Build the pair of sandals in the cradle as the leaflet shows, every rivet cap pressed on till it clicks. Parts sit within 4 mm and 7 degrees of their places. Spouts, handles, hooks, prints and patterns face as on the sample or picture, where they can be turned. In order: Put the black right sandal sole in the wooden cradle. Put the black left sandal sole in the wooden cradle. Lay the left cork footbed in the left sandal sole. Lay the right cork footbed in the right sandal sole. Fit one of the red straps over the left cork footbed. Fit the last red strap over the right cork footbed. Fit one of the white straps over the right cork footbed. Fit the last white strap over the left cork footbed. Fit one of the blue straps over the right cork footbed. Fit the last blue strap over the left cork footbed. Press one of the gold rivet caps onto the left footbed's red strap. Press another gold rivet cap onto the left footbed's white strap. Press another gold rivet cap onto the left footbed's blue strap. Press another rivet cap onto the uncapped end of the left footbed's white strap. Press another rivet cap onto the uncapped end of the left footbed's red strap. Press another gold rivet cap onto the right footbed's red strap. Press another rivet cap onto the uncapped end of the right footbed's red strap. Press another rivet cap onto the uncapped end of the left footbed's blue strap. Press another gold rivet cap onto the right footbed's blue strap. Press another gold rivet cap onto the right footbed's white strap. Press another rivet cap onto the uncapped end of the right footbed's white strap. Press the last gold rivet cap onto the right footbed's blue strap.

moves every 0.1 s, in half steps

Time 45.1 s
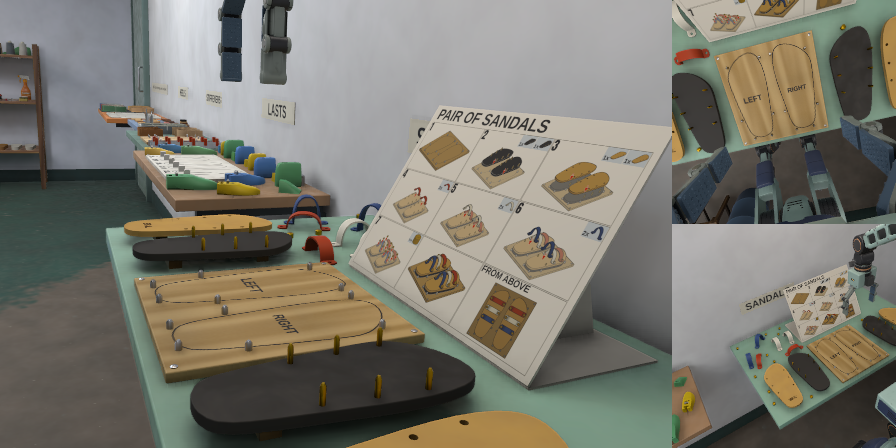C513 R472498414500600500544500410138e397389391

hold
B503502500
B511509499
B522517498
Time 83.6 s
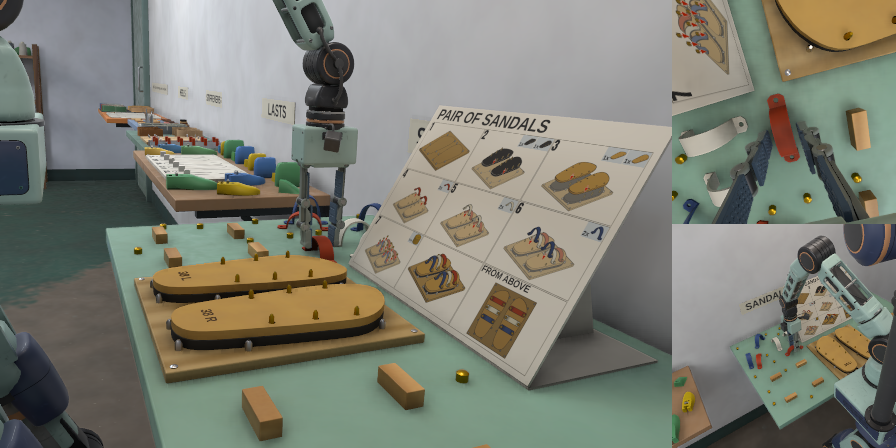C513 R493560487500600501410501457038e445420462

hold
R500500500500500500481
hold
hold
hold
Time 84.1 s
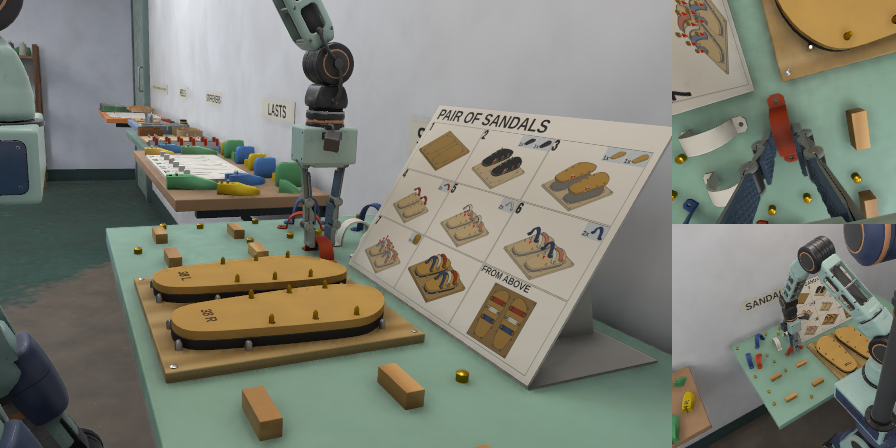C513 R493560487500600501410501457023e445420462

hold
hold
R500496500500500500495
R500478500
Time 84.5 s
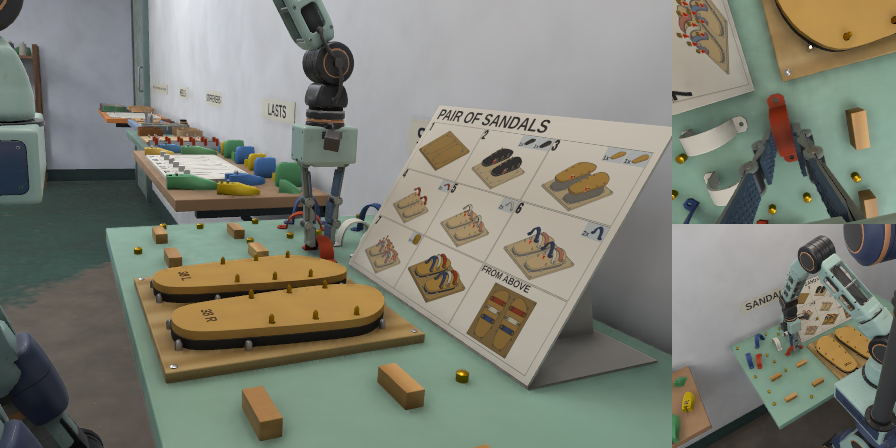C513 R493559487500600501410501457023e445420462

R500454498e485472483
R499434486e476458471
R497430470e470454464
R491452440e479458458
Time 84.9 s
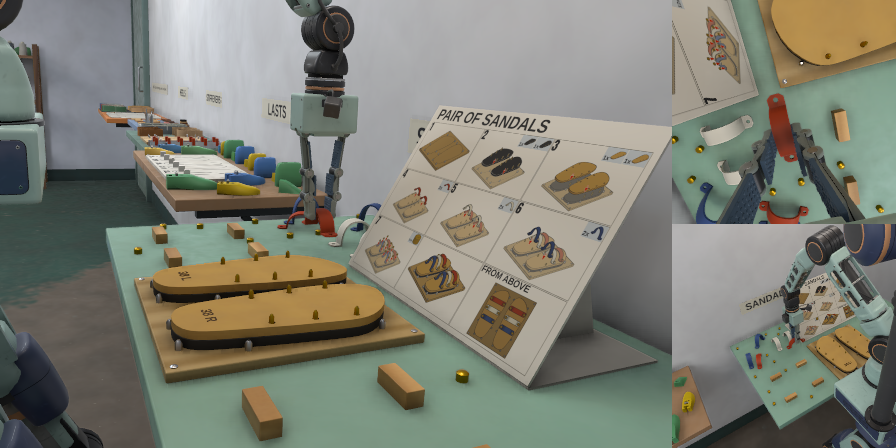C513 R492547484501600501410501457023e439412456

R487478415e490466453
R486498404e498474451
R486506404e503482454
R484510405
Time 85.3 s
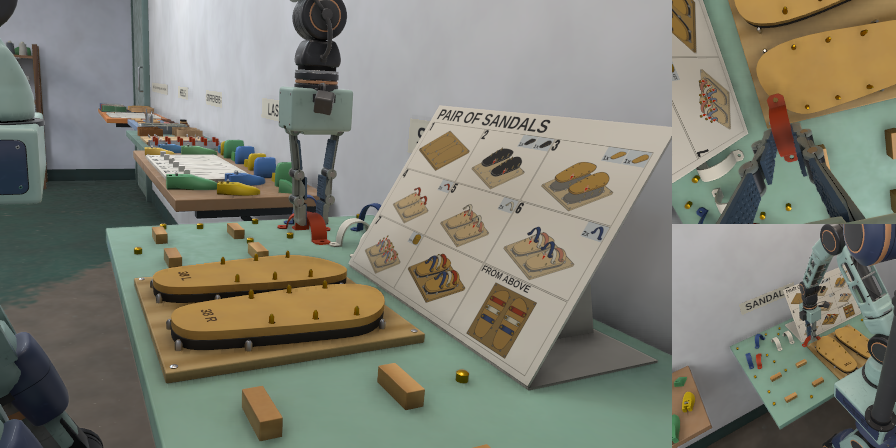C513 R489545462501600501410501457023e438405446

R485510407498502500500
R488508420
R493506438
R495504464
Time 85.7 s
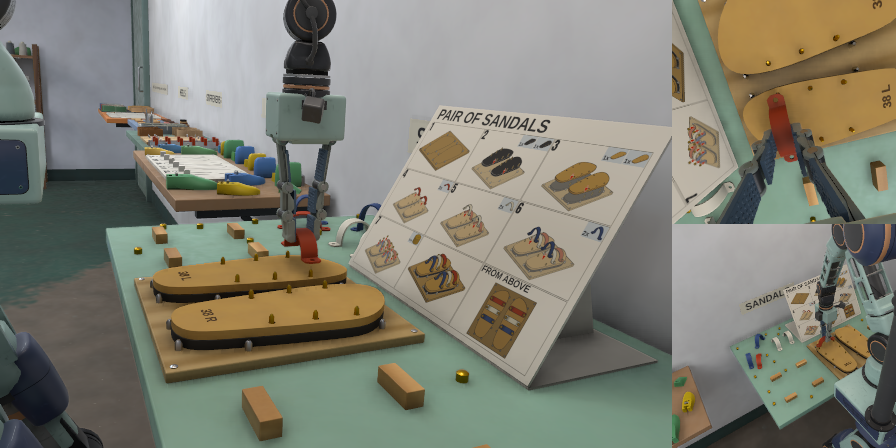C513 R487547446501600501409501458023e439403437

hold
hold
hold
hold
R500504500
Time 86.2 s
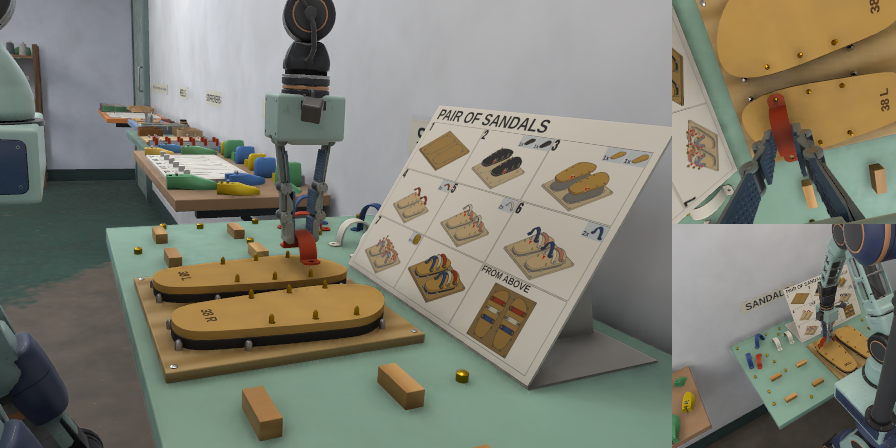C513 R487547445501600501409501458023e439403437

R499510502
R499512502
R498510500
R500510500
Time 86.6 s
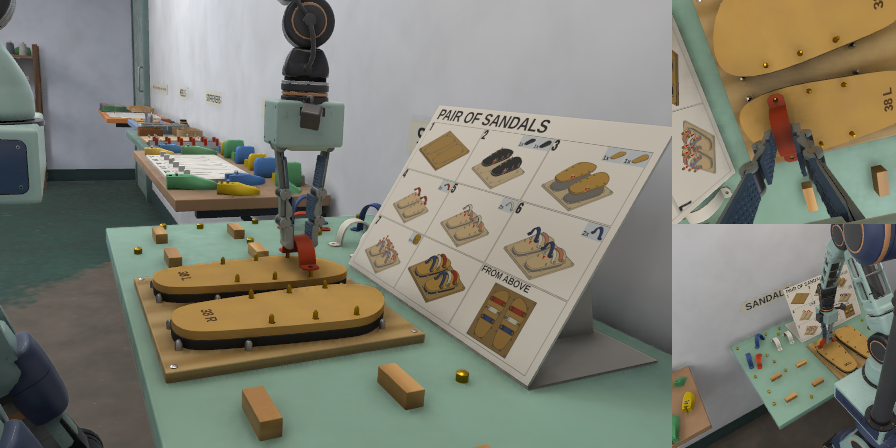C513 R486549446500600501409501458023e441404438

R500510500
R500510500
R500510500
R500506500
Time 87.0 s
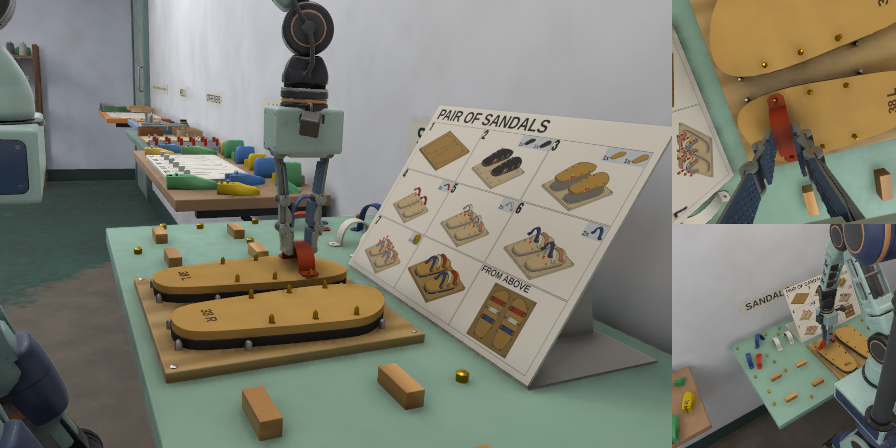C513 R486551445500600501409501458023e443405438

hold
hold
R500502500500500502512
hold
hold
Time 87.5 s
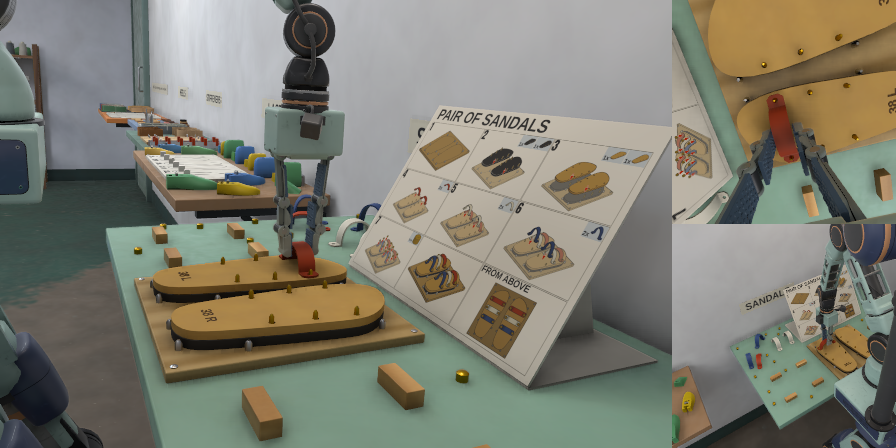C513 R486552445500600501409500458032e443406438

hold
R500486502
R500464502500498500500
R500456523500490498500
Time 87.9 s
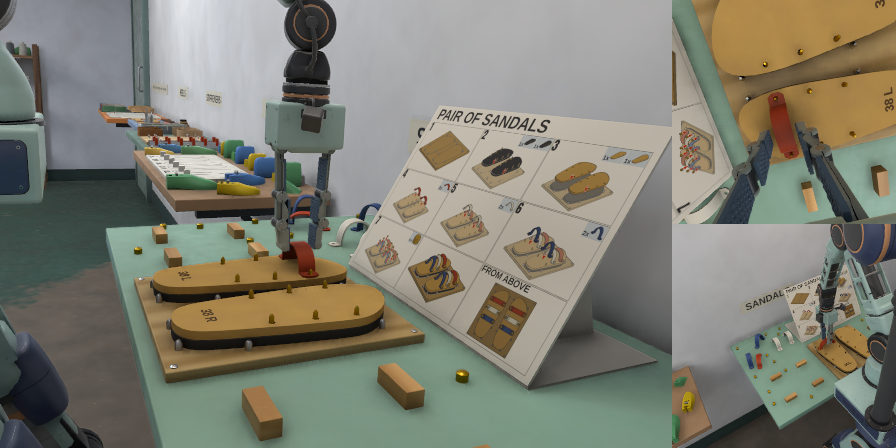C513 R486548446500600501409500458035e440404437

R498468558500478500500
R497484587500470500500
R497496594500466500500
R497500596500464500503
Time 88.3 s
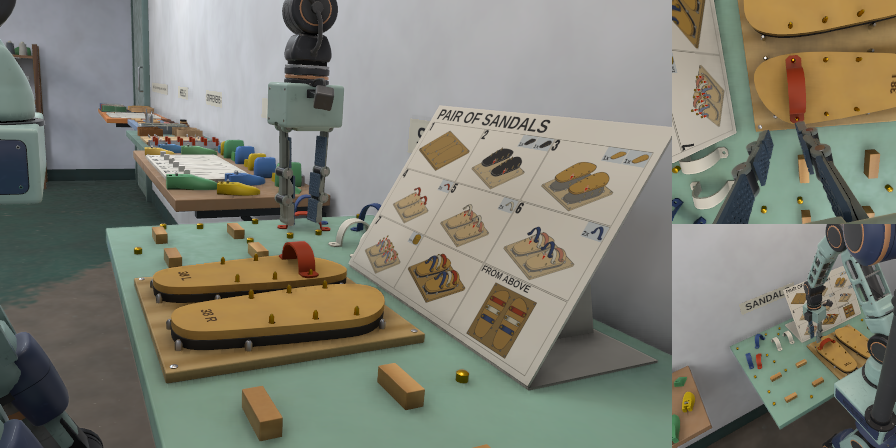C513 R486543462500600501420500440035e436403443

R499502593500464500500
R497502594500466500500
R497502594502466500500
R497502594502466500500
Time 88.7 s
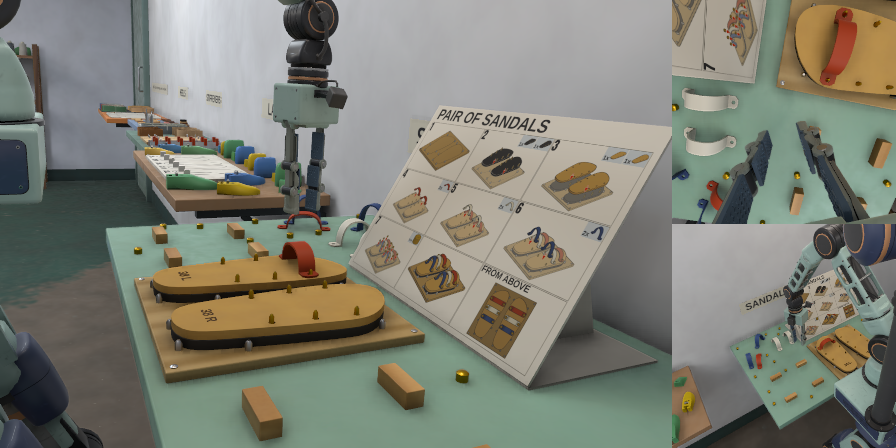C513 R485544483500600500439500421038e437407452

R497502596502464500500
R497504596500464500500
R497502594500466500500
R497502594502466500500
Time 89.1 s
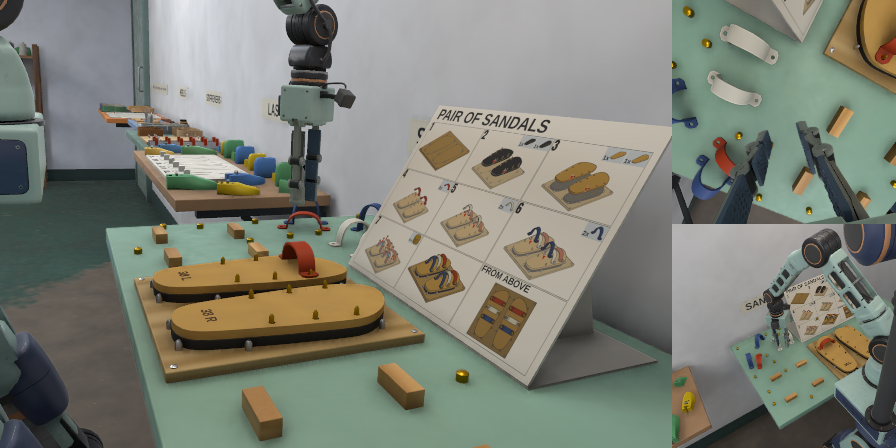C513 R484544504499600500463500407038e438414461

R497502594501466498500
R497506594501466498500
R497510596502464500500
R498518581500470500500e517550535
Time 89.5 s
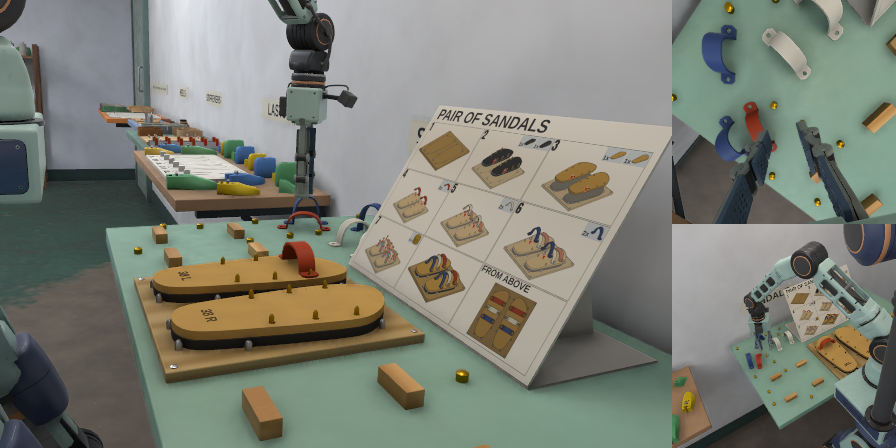C513 R484545525500600500489500401038e440423470

R499528562500476500500
R500526539502484500500
R500512516
hold
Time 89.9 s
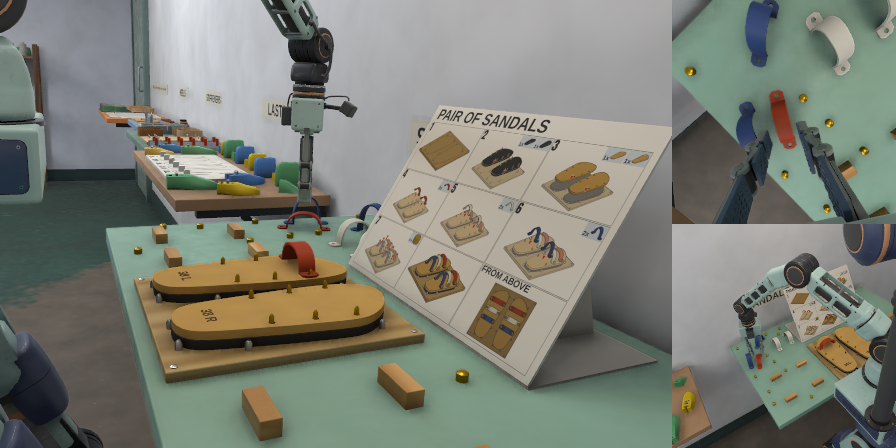C513 R483550535500600500502500400038e442430475

hold
hold
hold
R502514500506500500493
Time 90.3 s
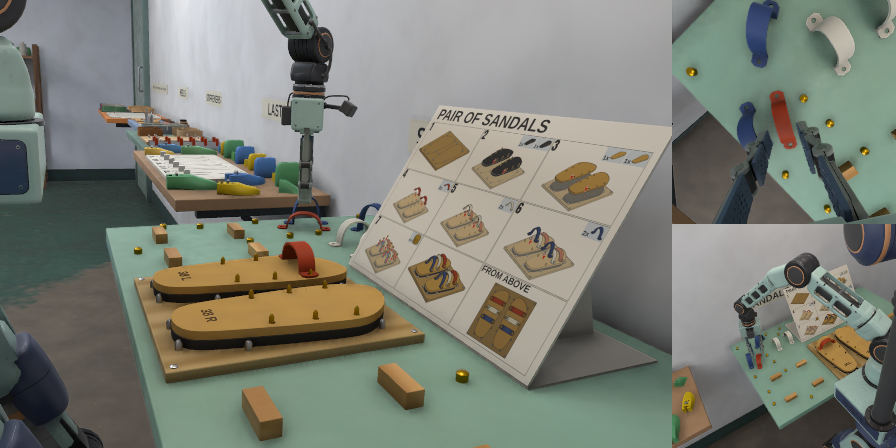C513 R483550535500600500501500400038e442430475

R501528498510500500500
R501536496510500500500
R500534500508500500500
R502530500
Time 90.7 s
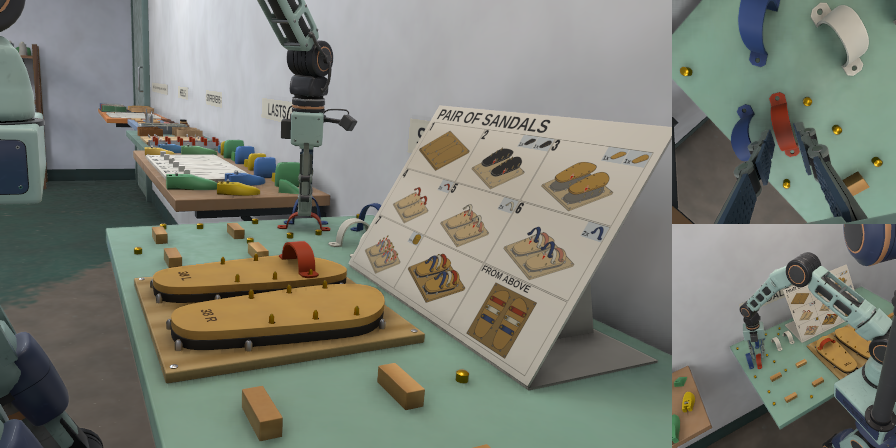C513 R484557534500600507501507400031e445431473

R500524500
R500512500
hold
hold
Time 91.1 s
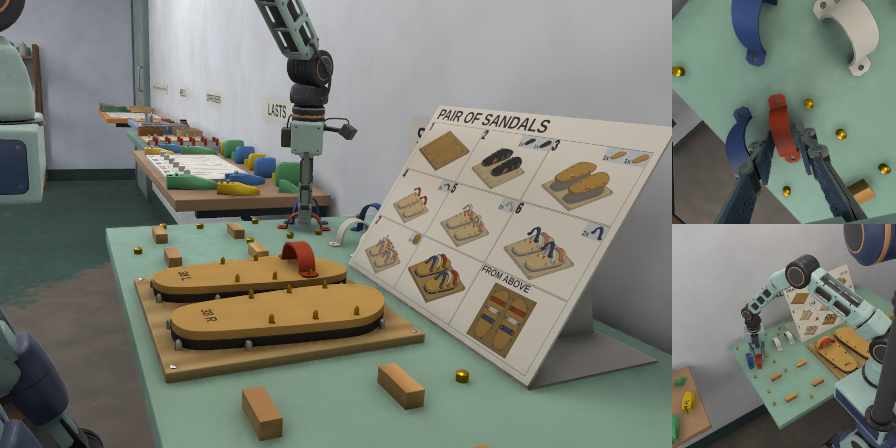C513 R484560534500600508501508400031e446433474

R500500500500500500488
hold
hold
hold
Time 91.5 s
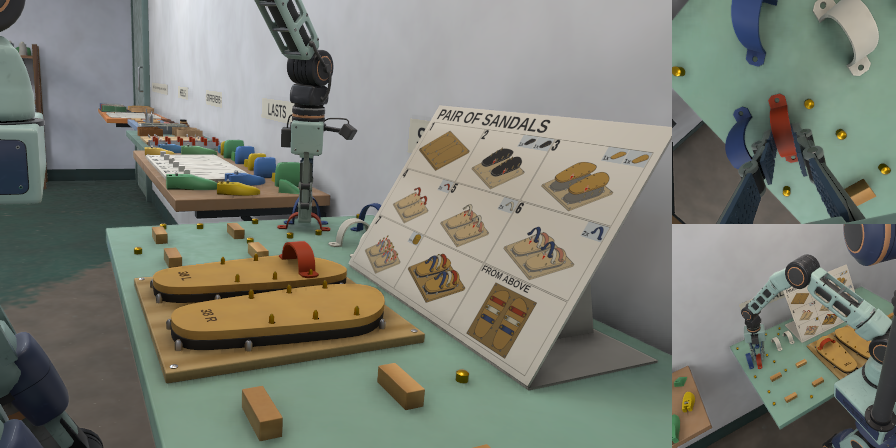C513 R484560534500600508501508400023e446433474

hold
R500500500500500500495
R500484494500502500500
R503458481500506500500
R506442457500512500500
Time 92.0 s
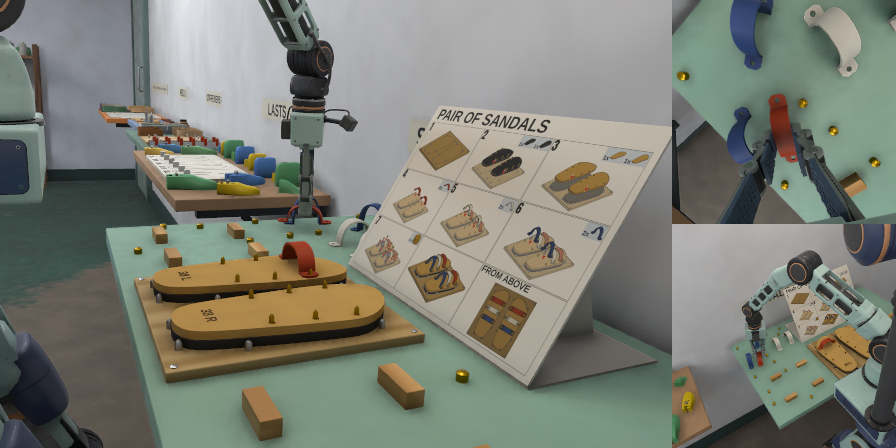C513 R484554531501600508498508400023e445430472

R510440432498518500500
R513448412499524502500
R513456406499526502500
R514464402498526500500
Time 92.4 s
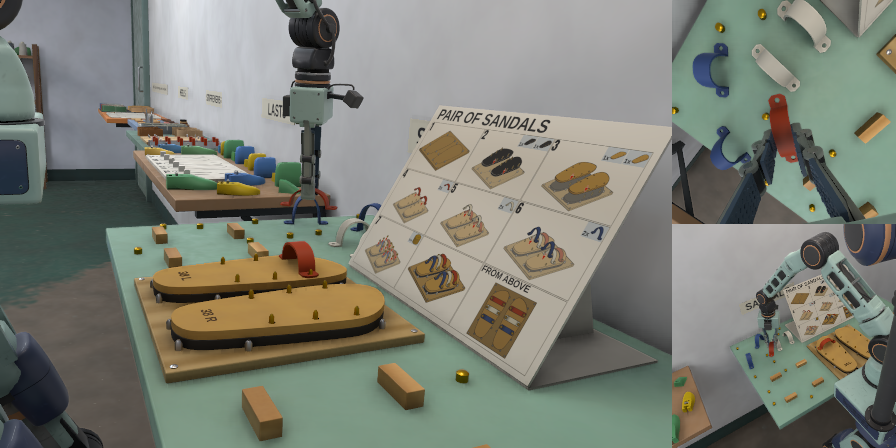C513 R487543512502600508480508402023e442416460

R514468400498528500500
R514472400498528500500
R514474400497526503500
R516478399499526502500
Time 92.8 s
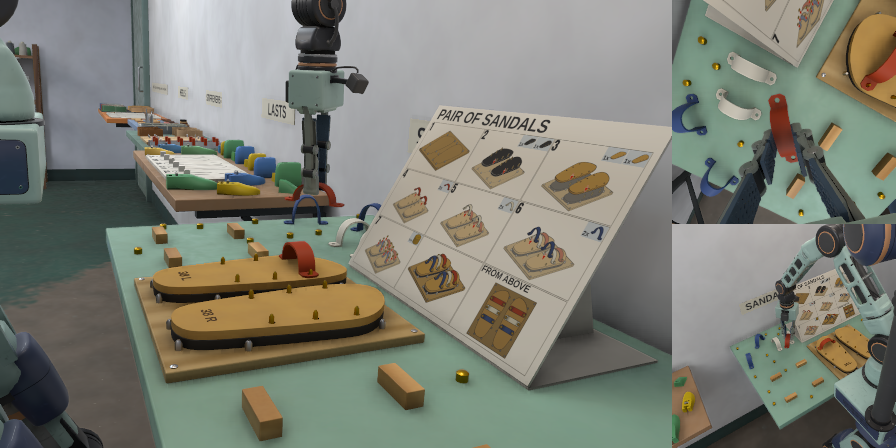C513 R490537489503600506460507409023e438407449

R515484397498528500500
R515488397498528500500
R515492397498528500500
R515498395498530500500
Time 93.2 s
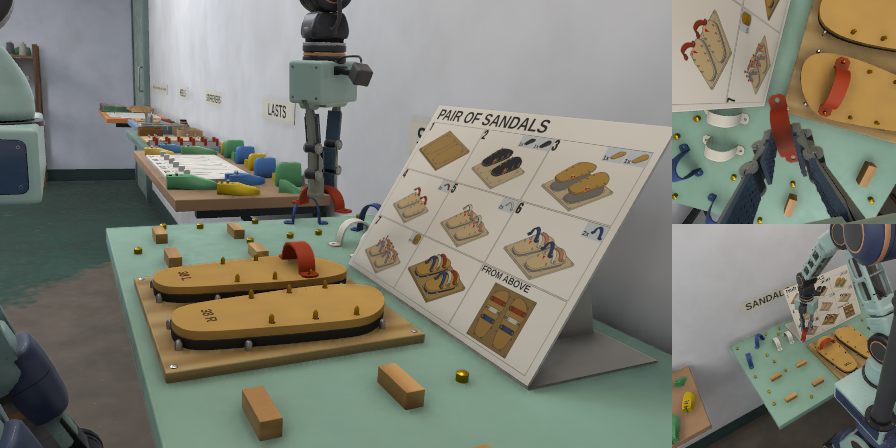C513 R494535466504600505441507419023e436401439

R515502395498530500500
R515506397500528500500
R515508397500528498500
R513514396498528499500
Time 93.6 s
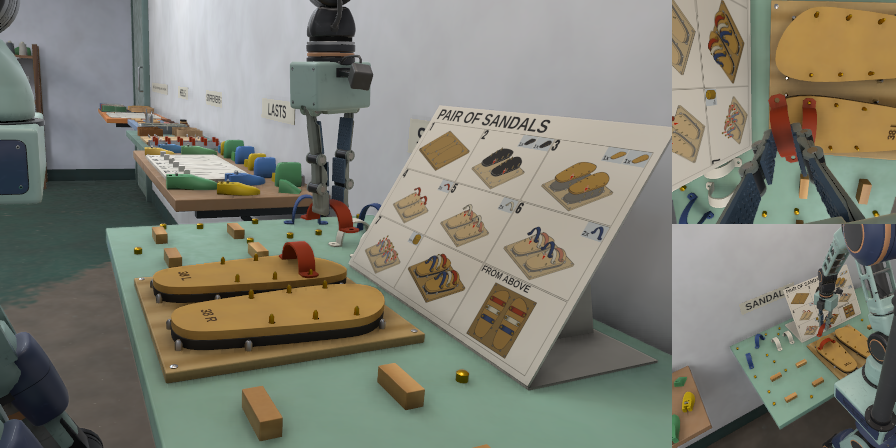C513 R497536443506600505425507435023e436400431

R513518398498528500500
R516522399500528500500
R515526397500528498500
R513532412500524498500
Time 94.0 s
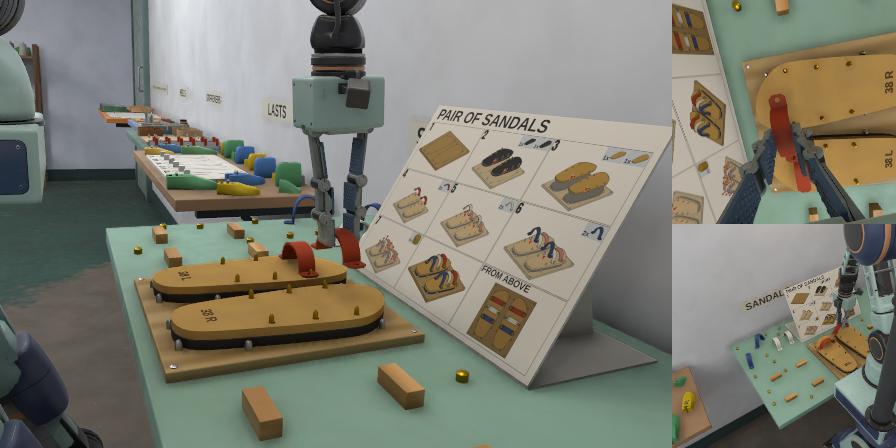C513 R500541421506600503413507452023e441402423

R510540434500518500500
R507532461500510500500
R502516485
hold
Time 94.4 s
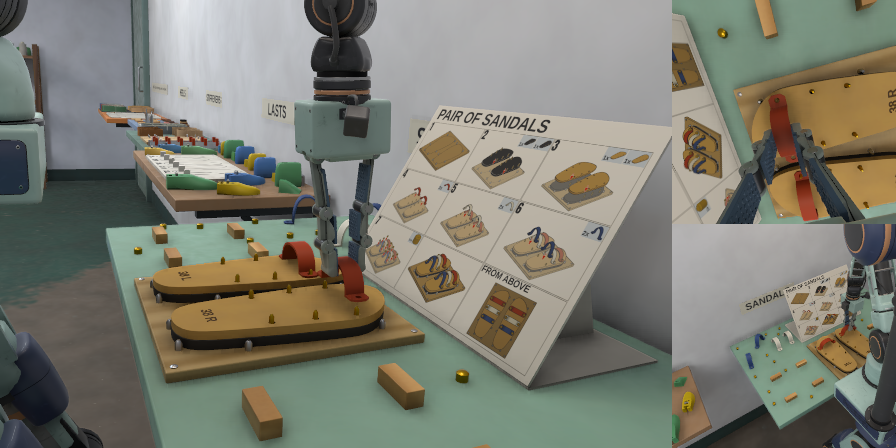C513 R501547413507600503410508458023e447405419

hold
hold
R500502500500502500500
R498506500
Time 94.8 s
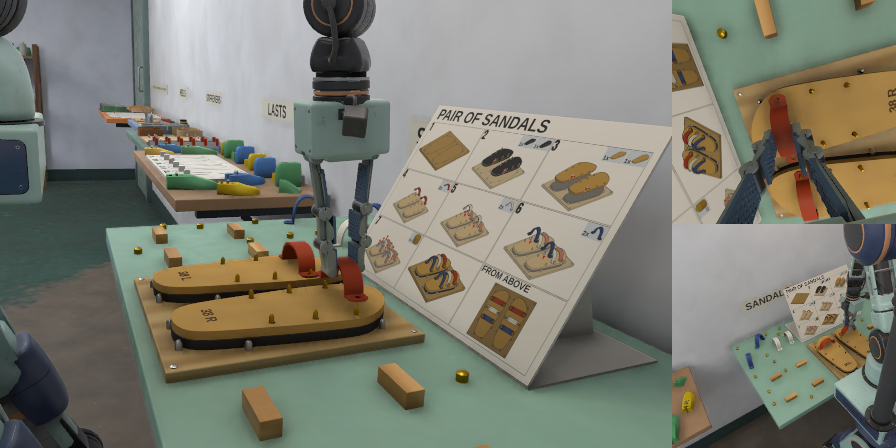C513 R501547413507600503409507458023e447405419

R498510500
R500510500
R500510500
R500512500
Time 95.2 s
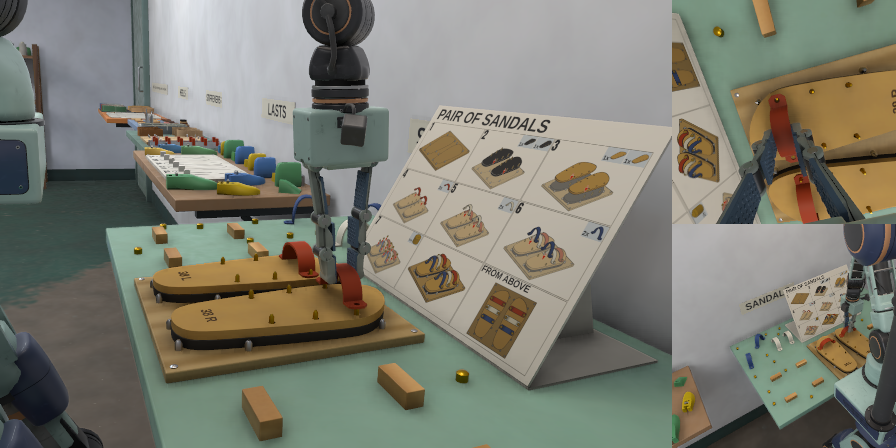C513 R501550413507600503409508459023e448406419

R498512500
R498510500
R500508500
hold
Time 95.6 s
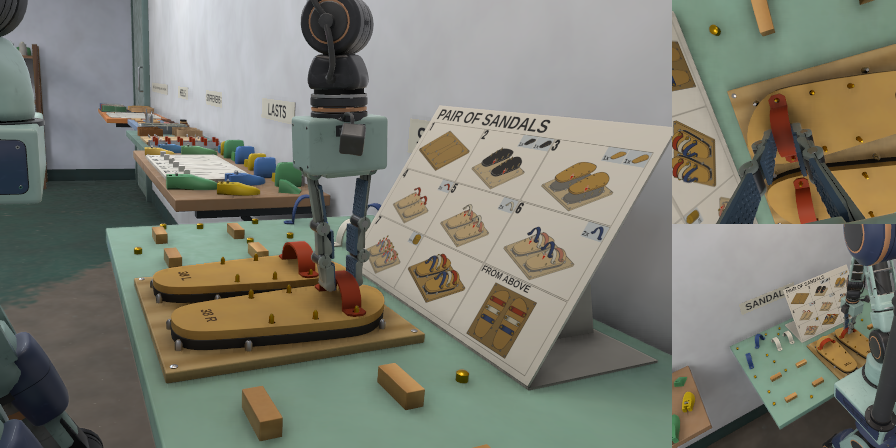C513 R501552413507600503409507458023e450408419

hold
R500500500500500500512
hold
hold
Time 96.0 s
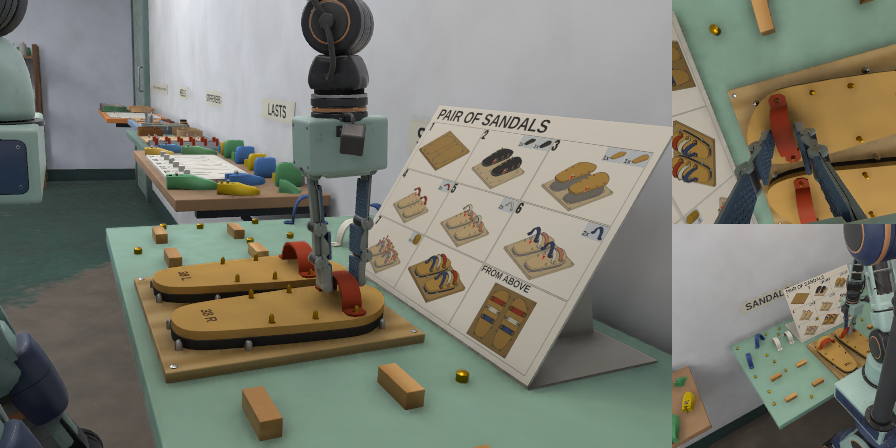C513 R501552413507600503409507458035e450408419

R500500500
R500496502
R499476504500498500500
R499454511500494500500e467474500
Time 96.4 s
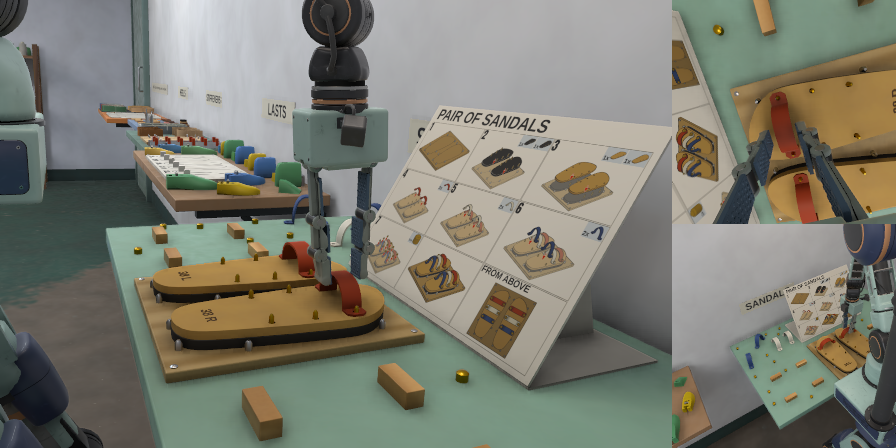C513 R501548414507600503410508457035e448406419

R495456538498482500500
R494472567498470500500
R492486582496464501500
R490492585496464501503
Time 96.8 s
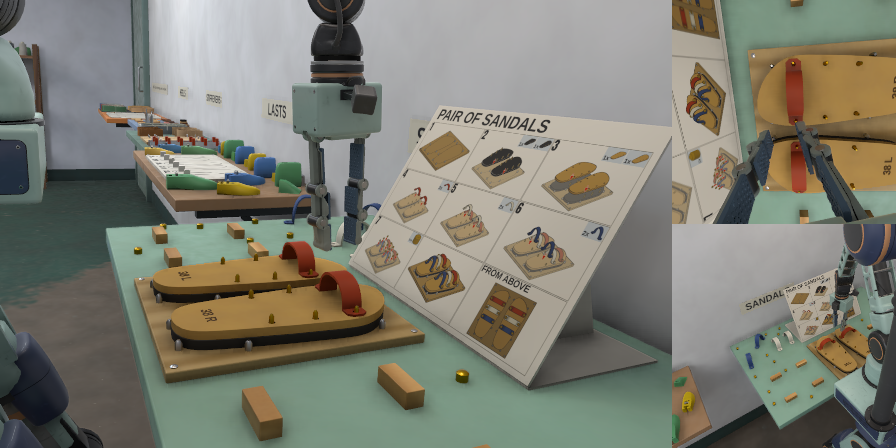C513 R499542429506600502422506438035e442402424

R492494584498464500500
R494496584498462500500
R495498580498462500500
R498498581498464500500
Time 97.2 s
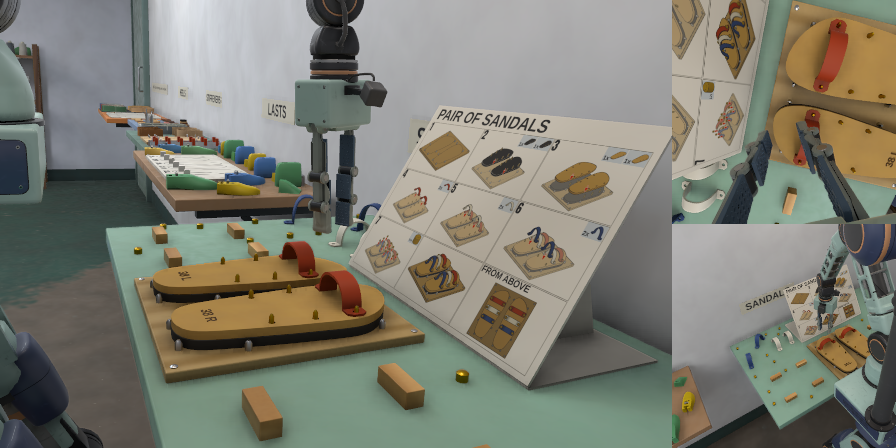C513 R498541447505600502443504418038e441403432

R500500581498464500500
R500502582499464502500
R506502581500464502500
R508502581500462500500
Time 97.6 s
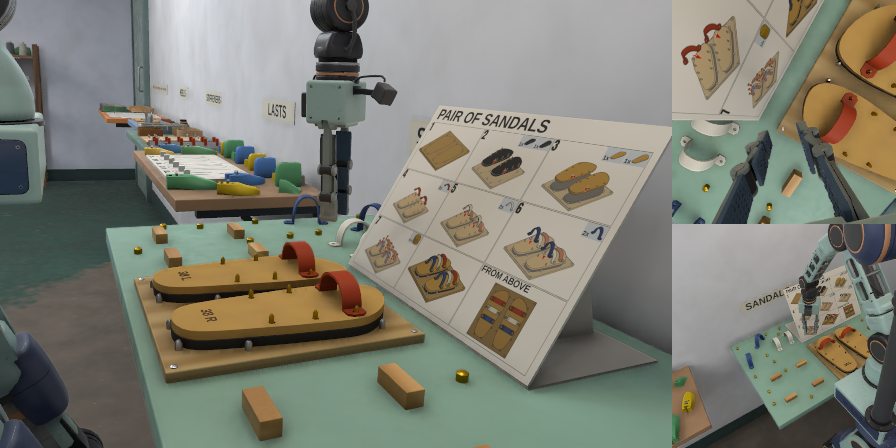C513 R499542465503600502468503405038e443406439

R509504578498464500500
R510506580498464500500
R512508580500464502500
R516508579500464502500
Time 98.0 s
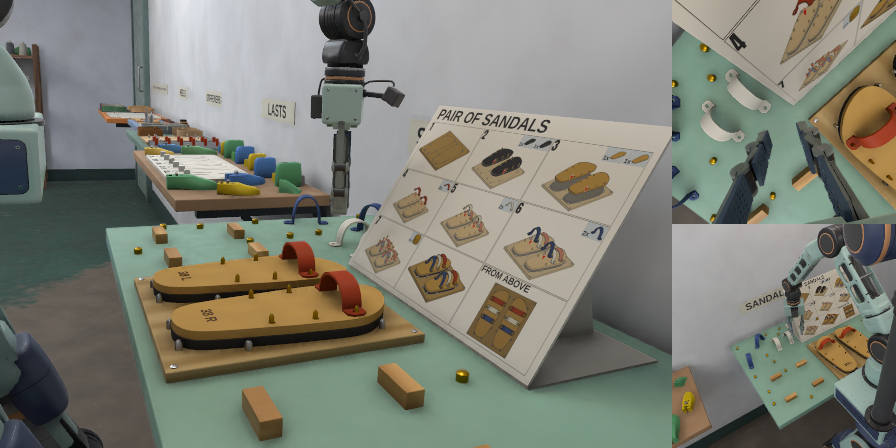C513 R501543483502600501495501400038e446411446

R518508580500464500500
R520510580500464500500
R521510577500464500500
R523512575500464500500
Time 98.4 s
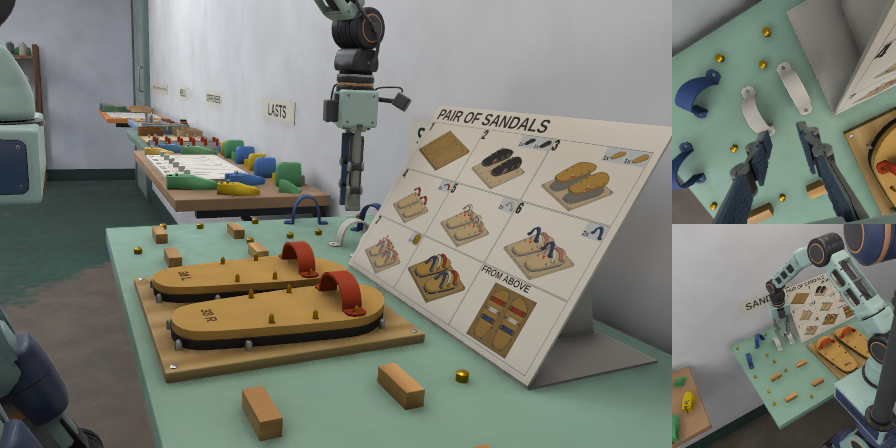C513 R506545501501600500523500403038e452420453

R523512566500468500500
R519510553500476500500
R511504528502486500500
R502502510502496500500
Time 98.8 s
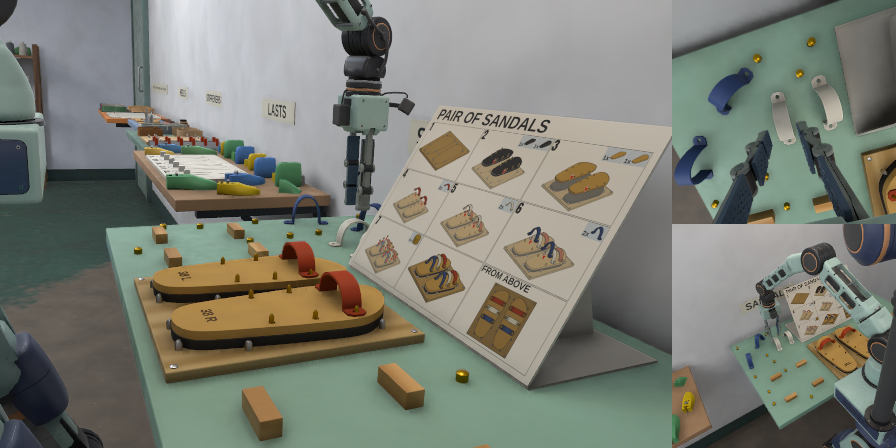C513 R509547510500600500538500408038e455429459

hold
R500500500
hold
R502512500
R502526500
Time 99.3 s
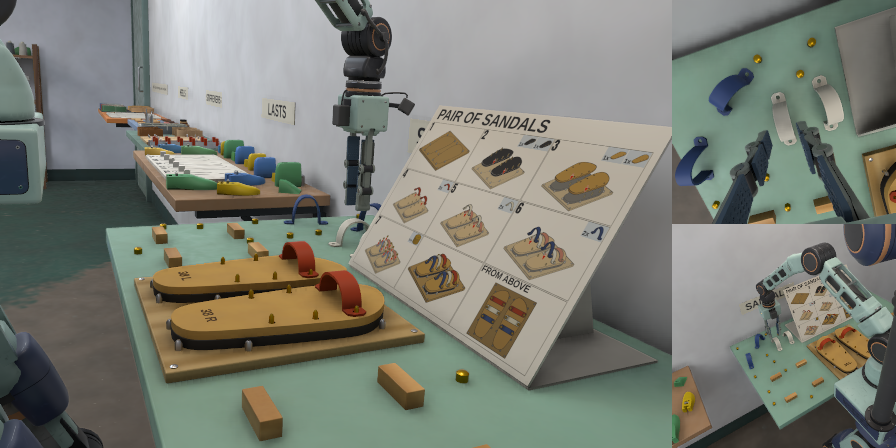C513 R509548510501600501538500407038e456429459

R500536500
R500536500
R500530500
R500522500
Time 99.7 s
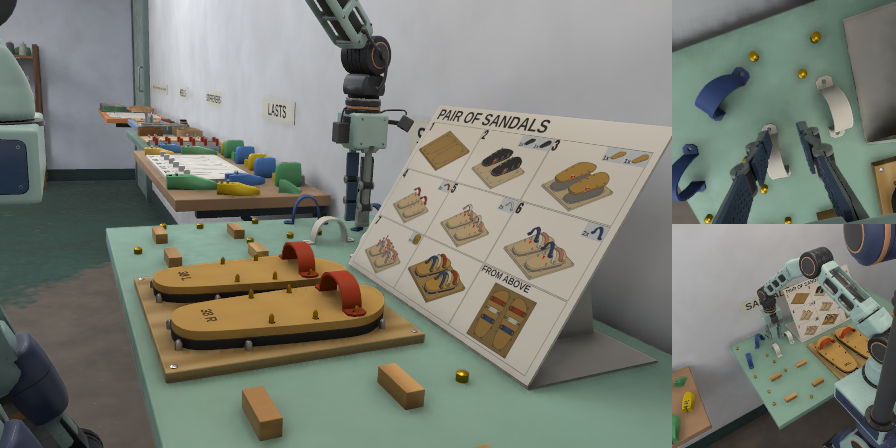C513 R509555510500600501538500407038e457433460

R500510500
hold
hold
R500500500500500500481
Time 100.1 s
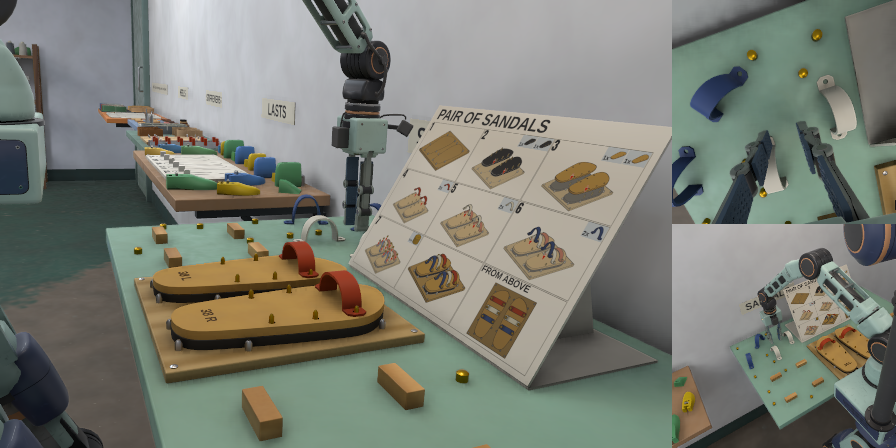C513 R509556510501600501538500407038e458434461

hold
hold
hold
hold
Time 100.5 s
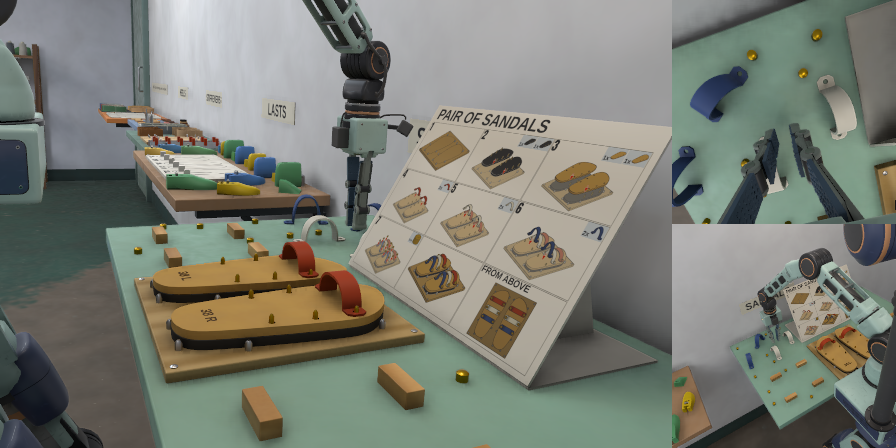C513 R509556510501600501538500407019e458434461

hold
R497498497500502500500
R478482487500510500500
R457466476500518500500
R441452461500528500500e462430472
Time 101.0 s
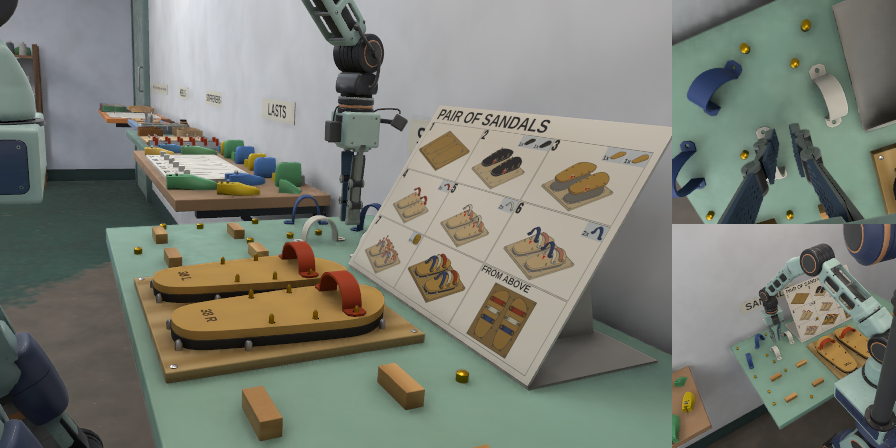C513 R504553507501600501531500405019e454428459

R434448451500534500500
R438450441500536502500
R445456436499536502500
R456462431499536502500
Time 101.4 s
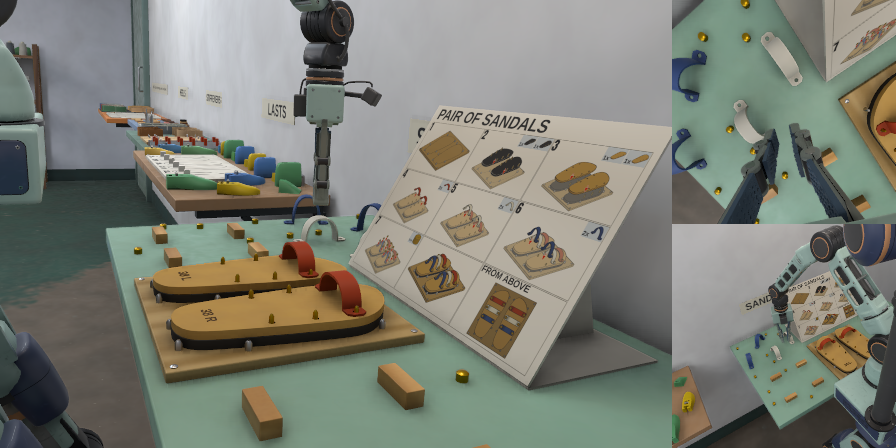C513 R491542495501600501504501400019e443411451

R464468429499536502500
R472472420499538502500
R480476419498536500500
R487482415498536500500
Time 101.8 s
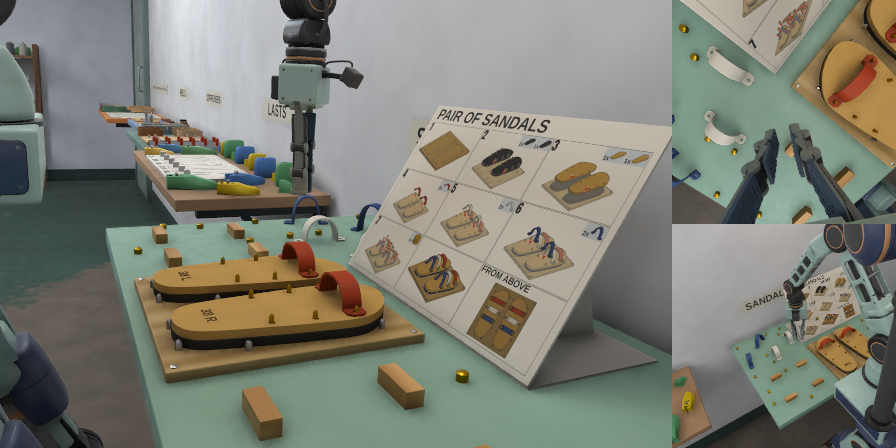C513 R484536478501600501476501403019e434402442

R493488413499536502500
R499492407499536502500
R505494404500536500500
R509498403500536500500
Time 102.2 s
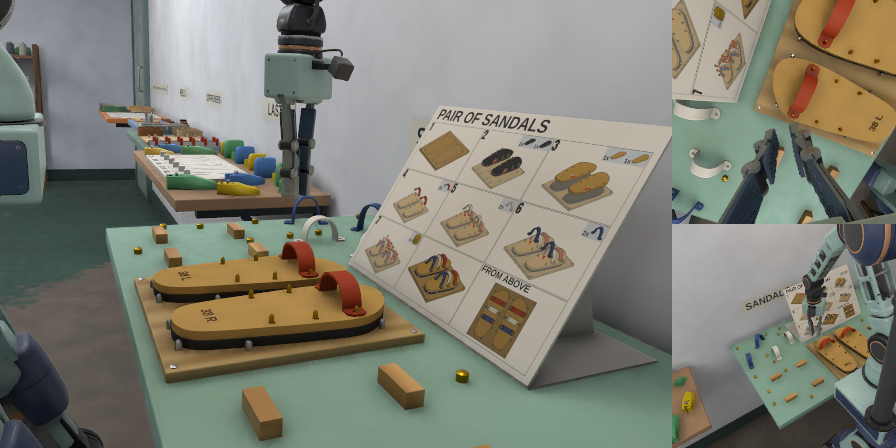C513 R484533457501600501450501413019e430397434

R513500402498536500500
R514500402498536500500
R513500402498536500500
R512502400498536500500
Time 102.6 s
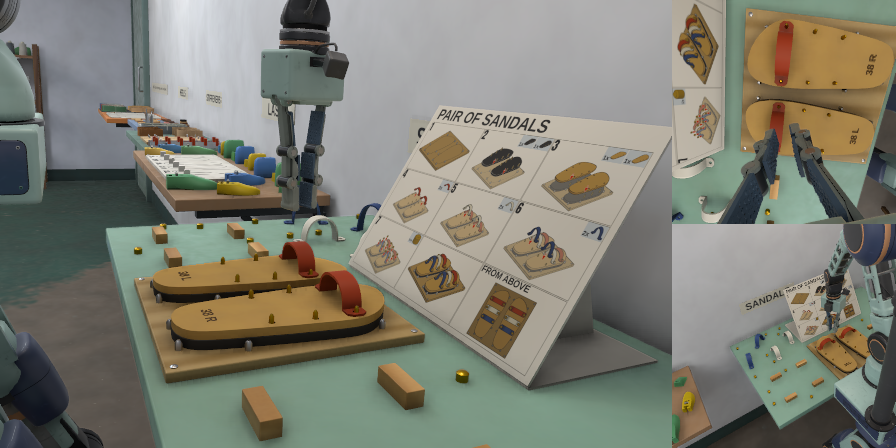C513 R486533435501600500428501430019e430396427

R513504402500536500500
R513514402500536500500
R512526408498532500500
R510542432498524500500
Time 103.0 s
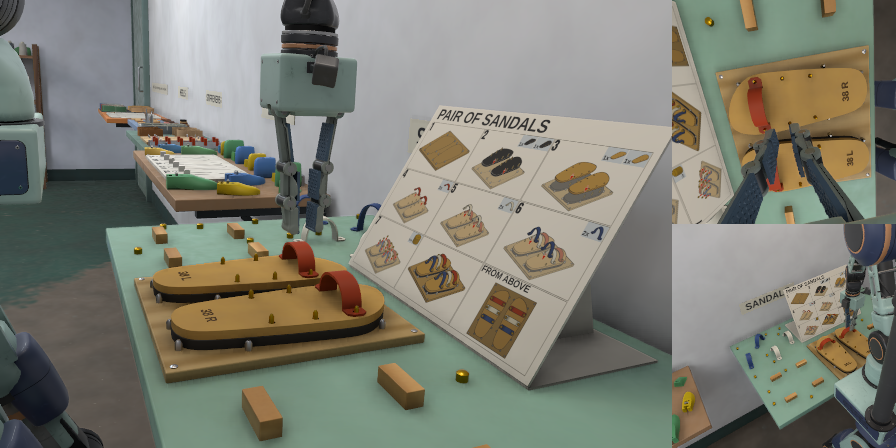C513 R489537414500600501412501452019e435398421

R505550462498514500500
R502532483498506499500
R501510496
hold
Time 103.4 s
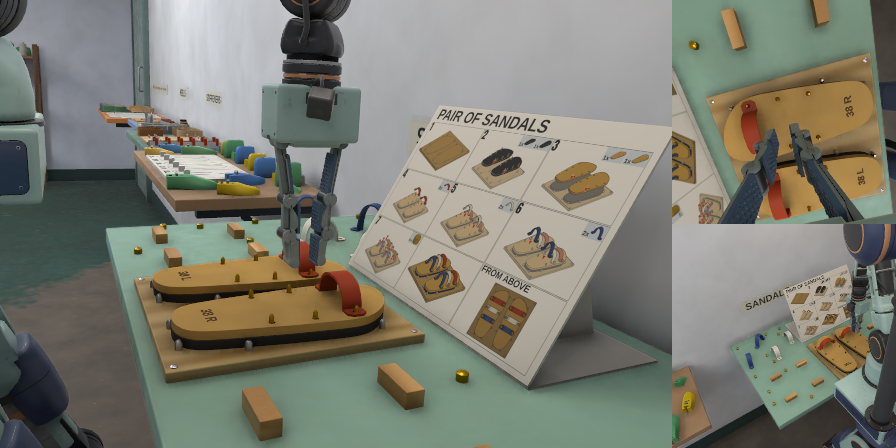C513 R490544408501600500409501458019e441401420

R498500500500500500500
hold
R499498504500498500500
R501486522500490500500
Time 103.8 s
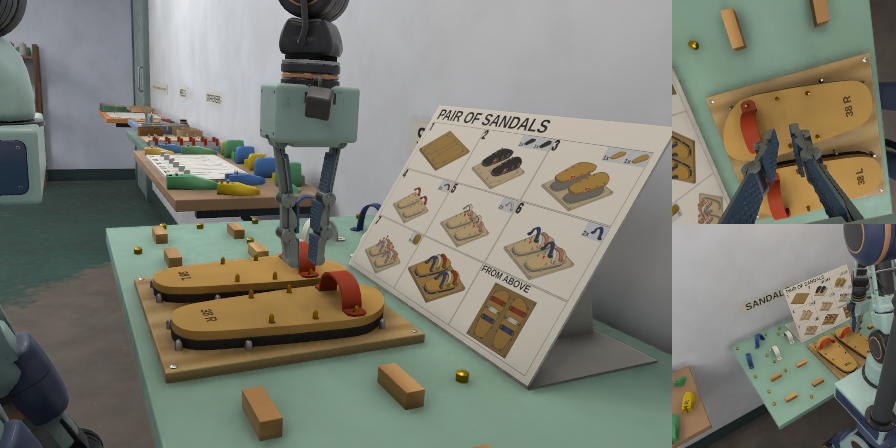C513 R490543409501600500409501458019e441401420

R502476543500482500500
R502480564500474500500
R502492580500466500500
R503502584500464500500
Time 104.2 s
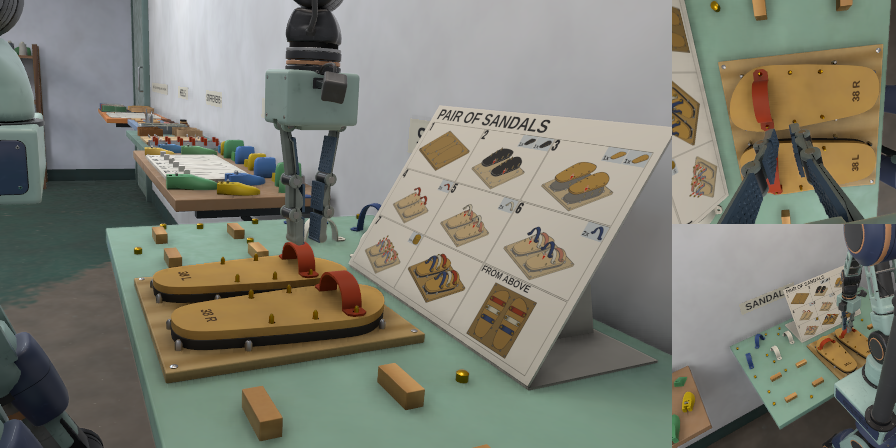C513 R490540422501600500419501441019e437399424

R503504584500464500519
R503506584500464500500
R503506584500464500500
R503508584502464501500
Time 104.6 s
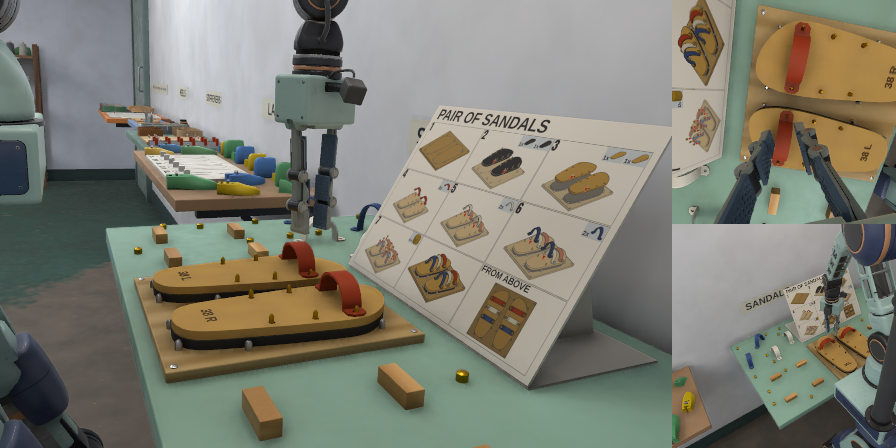C513 R491541440501600499438500421037e438401431

R503506584502466500500
R502506582500466500500
R501506584500464500500
R502508582502464500500
